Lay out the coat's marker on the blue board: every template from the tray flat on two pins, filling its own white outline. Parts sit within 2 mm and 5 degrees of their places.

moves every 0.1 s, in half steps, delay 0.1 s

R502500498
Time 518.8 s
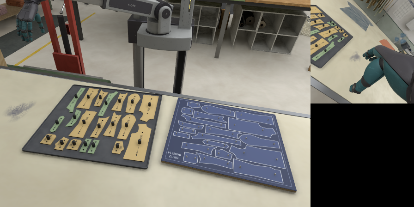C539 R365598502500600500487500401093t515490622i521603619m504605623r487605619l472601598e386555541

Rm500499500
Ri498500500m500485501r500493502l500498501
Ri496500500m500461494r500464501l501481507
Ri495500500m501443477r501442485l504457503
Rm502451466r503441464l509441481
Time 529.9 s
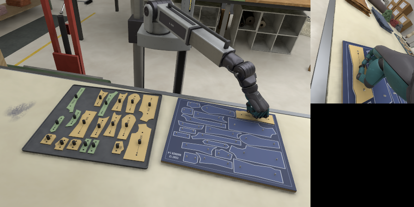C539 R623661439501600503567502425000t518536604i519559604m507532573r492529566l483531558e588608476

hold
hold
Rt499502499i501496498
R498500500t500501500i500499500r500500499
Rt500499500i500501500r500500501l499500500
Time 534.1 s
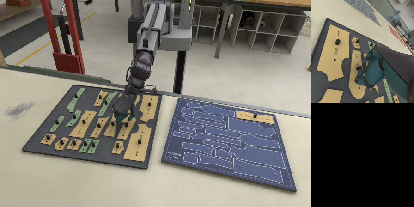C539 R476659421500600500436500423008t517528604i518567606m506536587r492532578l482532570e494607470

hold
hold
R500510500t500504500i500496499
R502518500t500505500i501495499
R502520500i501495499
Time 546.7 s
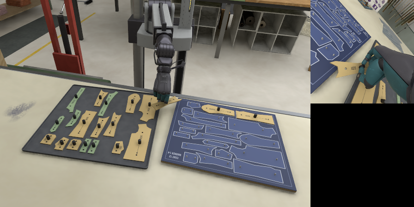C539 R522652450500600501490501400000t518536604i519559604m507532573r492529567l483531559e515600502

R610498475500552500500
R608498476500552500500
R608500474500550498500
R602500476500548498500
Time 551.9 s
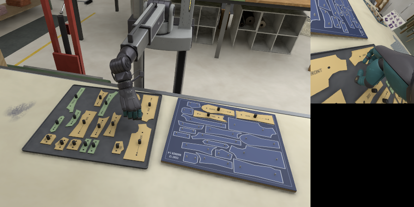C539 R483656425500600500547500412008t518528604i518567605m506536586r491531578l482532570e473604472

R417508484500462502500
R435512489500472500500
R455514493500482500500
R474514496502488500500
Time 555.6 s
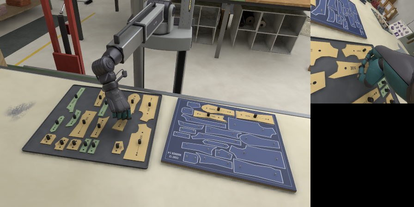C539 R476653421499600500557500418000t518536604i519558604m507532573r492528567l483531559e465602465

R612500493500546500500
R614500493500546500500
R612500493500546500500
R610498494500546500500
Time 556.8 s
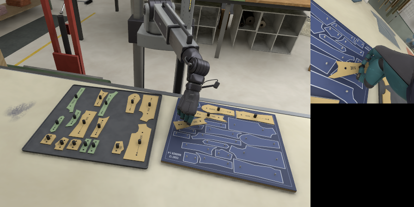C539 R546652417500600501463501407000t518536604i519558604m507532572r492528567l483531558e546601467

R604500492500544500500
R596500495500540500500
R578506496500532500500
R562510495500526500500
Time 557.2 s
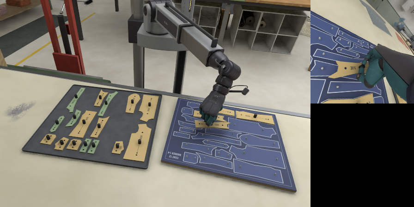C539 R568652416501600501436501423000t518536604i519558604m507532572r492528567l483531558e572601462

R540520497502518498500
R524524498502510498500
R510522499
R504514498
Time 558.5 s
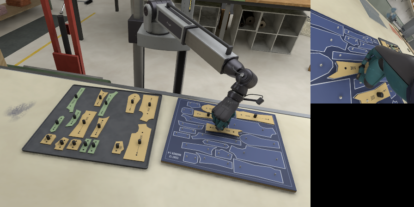C539 R578659415500600500425500434000t518536604i519558604m507532572r492528567l483531558e585607458

R498512498
R498508500
hold
hold
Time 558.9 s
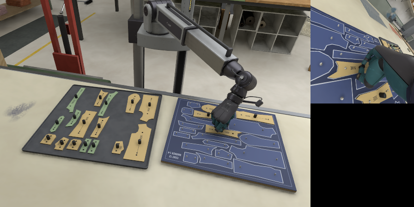C539 R578661415499600501425500434000t518536604i519558604m507532572r492528567l483531558e585609457

hold
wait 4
Rt500501499i500497499r500500499
R496500498t500500499i500501500r500500501
Rt500499500r499500500
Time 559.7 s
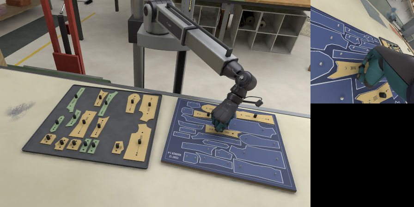C539 R578661415499600500425500434000t518535604i519559605m507532572r492528567l483531558e585609457

R498500500t500499500r500500499
R498498500t500499500i500501500r500500499
R498494500t500498500
R494484498500498500500t500495501i499505501m500500501r500501500l500500501
R490470497500496500500t500493501i499507501m500501507r500500503l500499504
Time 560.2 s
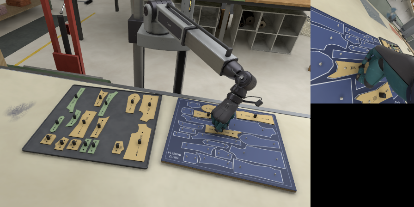C539 R578661415499600500425500434000t518533604i519561605m507532572r492528568l484531559e585609458

R475472494500492500500t500496500i499505500m500502510r500500505l500499506
R459484491500486500500t500499499m500503509r500500505l499501508
R437494485500478500500m500503507
R416498480500472498500m500501503r499501502l500501504
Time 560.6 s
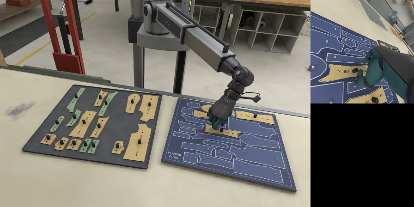C539 R573656414499600500428500430008t518528605i518567605m507534582r492529573l483530564e579605458

R398500478500466498500m500501503r499501502
R390500476500462500500l500501502
R384500475500460500500r500501502l500501502
R384500473500460500500l500501502
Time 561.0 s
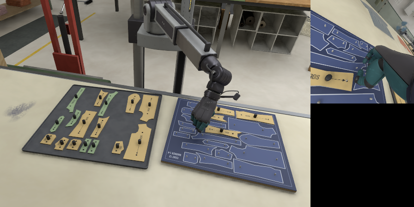C539 R554656410499600501447500415008t518528604i518567605m507536586r491530576l482531568e557604458

R382500473498460500500r500501501l500501502
R384500475498460498500
R382500475500460498500
R384498475500460500500
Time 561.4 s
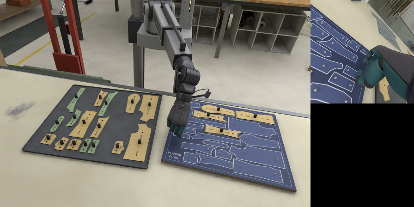C539 R530656404500600500473500404008t518528604i518567605m507536586r491531578l482532570e530604456

R384498473498460500500
R386500475498460500500
R382500475500460500500
R382500475500460500500
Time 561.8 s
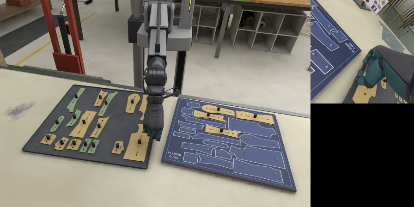C539 R507656399499600500502500400008t518528604i518567605m507536586r491531578l482533570e503605451

R388500475500462498500
R394500476500464498500
R406504479500468500500
R425508484500474500500
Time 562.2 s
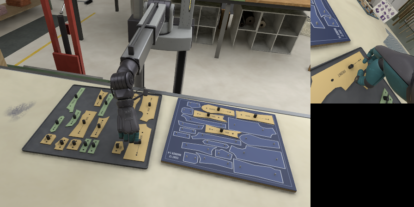C539 R484656394500600500529500404008t518528604i518567605m507536586r491531578l482533570e476605444

R447512488500480500500
R465514493500488500500
R480512496500494500500
R490510499500498500500
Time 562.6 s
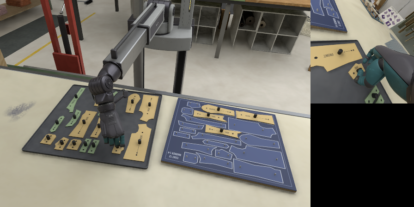C539 R472658391500600500543500410008t518528604i518567605m507536586r491531578l482533570e462607439

R496506498
hold
hold
hold
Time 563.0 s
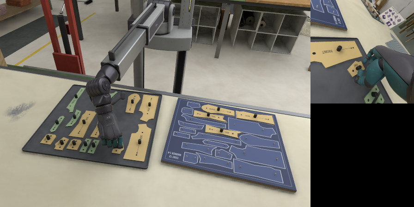C539 R470659391500600500544500410008t518528604i518567605m507536586r491531578l482533570e461608438

R502510500t499504500i500497500
R502518500t500505500i501495500
R502520500
R500516500t500503500i501495499
R500510500i501495499
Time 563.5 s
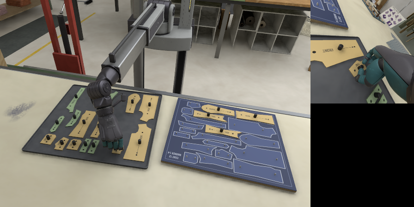C539 R471662391500600500544500410002t518532604i519563605m507536586r491531578l482533570e461610438

Rt500502500i500495499
Rt500501500i500499500
Rt500501498i500498498m500500499r500500498l501500500
Rt501502497i501497497m500498496r500499496l501499496
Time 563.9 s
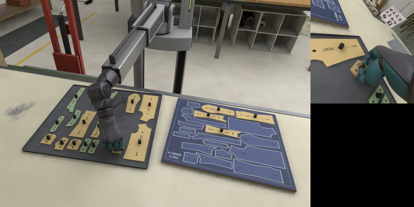C539 R471663391500600500544500410000t517534605i519559604m507536586r491531578l482533570e461612438

Rr500499496l502499496
Rt500504499i500496499m500498496r500499496l502499496
R500498500i500496499m500498496r500499496l501499496
R498490500m500499496r500499496l501499496
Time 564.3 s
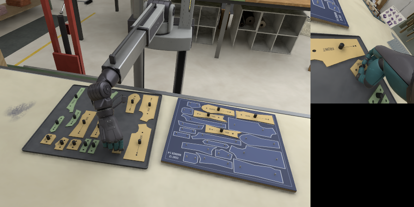C539 R471663391500600500544500410000t518535603i519558603m507534582r492530575l483531566e461612438

R500480500m500499496r500499496l501499496
R504468504500502500500m500499496r500499496l501500497
R511462509500506500500m500499496r500499496
R524462522500514500500
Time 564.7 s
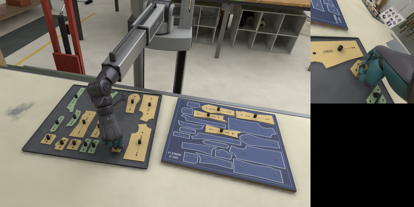C539 R471660391500600499544499410000t518535604i519559604m507533577r492529570l484530561e462608439

R539468533500522500500t500502498m500500497r500500497l500501499
R558476548500532500500
R571486559502540500500
R579494568502546502500i501495497r500500497
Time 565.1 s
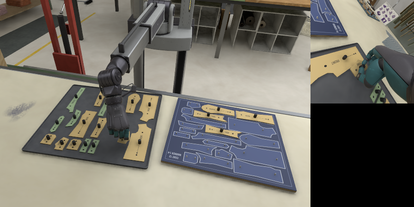C539 R479653398500600499529499404000t518536604i519559604m507532573r492529567l483531559e472602447

R588498573500550502500
R590500575500550500500
R590500575502550500500
R588500573502550500500
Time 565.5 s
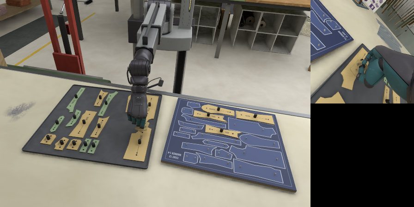C539 R497652413500600500495500400000t518536604i519558604m507532573r492529566l483531558e496601465

R588500571502552500500
R588500573502552500500
R590500573502550500500
R590500573502550500500
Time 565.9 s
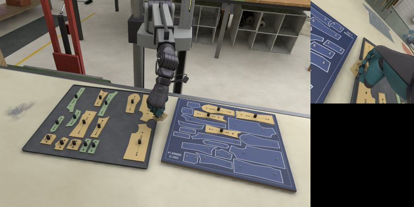C539 R515652428501600500459500409000t518536604i519558604m507532573r492529566l483531558e520601480

R590500573504552500500
R588500571504552500500
R588502571504552500500
R581502568504548500500
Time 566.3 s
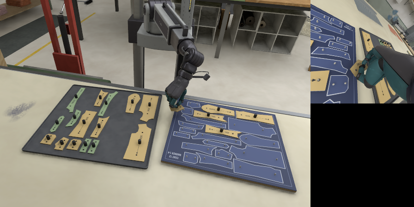C539 R534652444501600500429501430000t518536604i519558604m507532573r492529566l483531558e543601490

R577502564504544500500
R564506553502536500500
R549512540502528500500
R532520526504520498500
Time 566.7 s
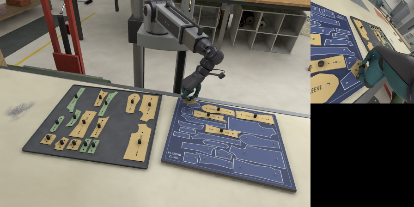C539 R550653457501600499411500455000t518536604i519558604m507532573r492529566l483531558e561601495

R521524514504512498500
R510522505504506498500
R504516502
R500508500502502500500
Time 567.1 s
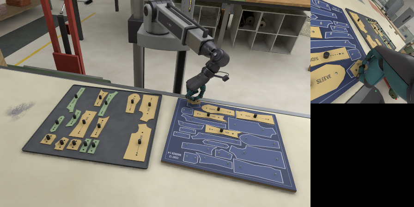C539 R555657461502600500407501464000t518536604i519558604m507532573r492529566l483531558e566605496

hold
hold
R498504498500500498500
R498508496500502496500
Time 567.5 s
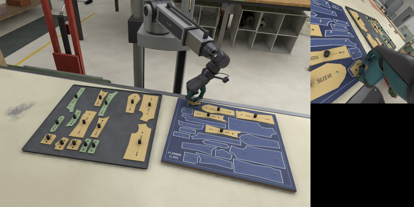C539 R555658461501600501406502465000t518536604i519558604m507532573r492529566l483531558e567605496

R498512496
R498514498
R498512498
R498508498
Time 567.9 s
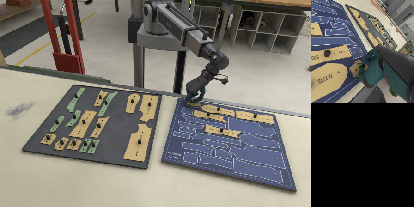C539 R555660461503600501406503466000t518536604i519558604m507532573r492529566l483531558e566607495

hold
hold
hold
Rt499501499i500498499r500500499
R498502500t500499500i500500501r500500501l500500501
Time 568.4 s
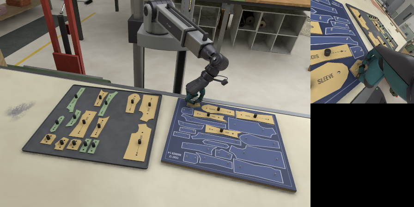C539 R555661461503600501406503466000t518536604i519558604m507532573r492529566l483531558e566608495

Ri500501500r499500500l500500499
Rr500500499l501500500
R498498498t500499500i500501500r500500499l501500500
R498494498t500498500i500501500
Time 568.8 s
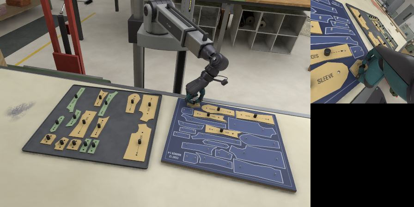C539 R555662461503600501406503466000t518534604i519560604m507532573r492529566l483531558e566608495

R496484498t500494500i499505501m500500501r500500501l500500501
R490472499t500493501i499507500m500501503r500501504l499500502
R476470498500498500500t500497500m500500507r500501506l500499506
R458480497i500502500m499503509r499501507l500500510
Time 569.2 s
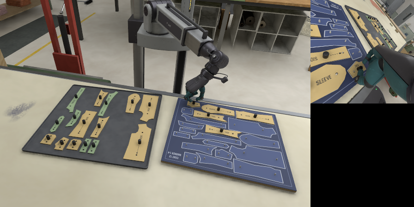C539 R554657461503600500406503466006t518528605i518566605m507533575r492529569l483531559e566605495

R436492497500496500500r499502507l500501509
R416498498500494500500m500503506r500501503l500500504
R400500498500492500500m500501503r500501502l500501502
R389500497498492502500m500501503l500501502
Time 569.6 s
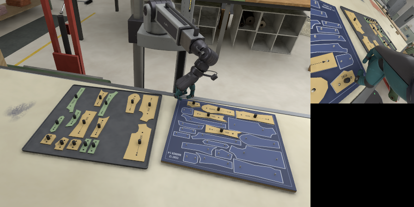C539 R540656461503600501407503462008t518529604i518567605m506535584r492531577l483531568e555603496

R385500497498492502500
R383500497500492502500l500501502
R383500497500492502500
R385500497498492502500
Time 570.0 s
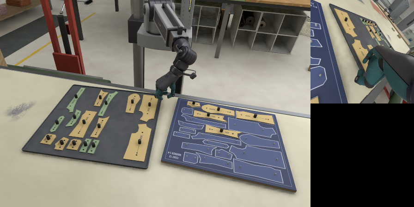C539 R517656460503600501410503457008t518529604i518567605m506536586r491531578l482532570e535603499

R383500497498492502500
R383500497498492502500
R383500497500492502500
R385500497500492502500
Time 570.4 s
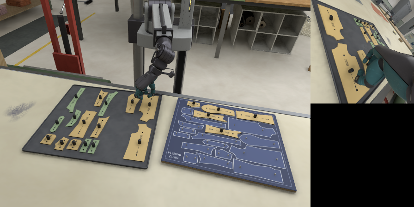C539 R493656460502600500413502451008t518529604i518567605m506536586r491531578l482532570e515603501

R383500497498492502500
R383500497498492502500
R389502497498494502500
R395502496498494502500
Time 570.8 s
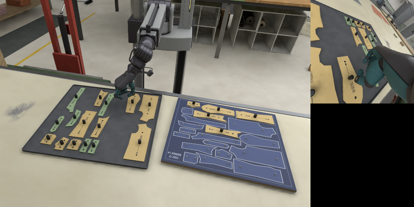C539 R469656459502600500416502446008t518529604i518567605m506536586r491531578l482532570e495603502

R409506497500494502500
R425510496500496502500
R448514496498496502500
R464514497
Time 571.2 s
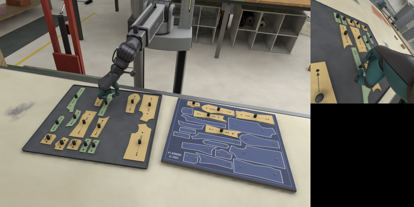C539 R451657459501600500418501443008t518529604i518567605m506536586r491531578l482532570e480604501

R480514500
R490512499
hold
hold
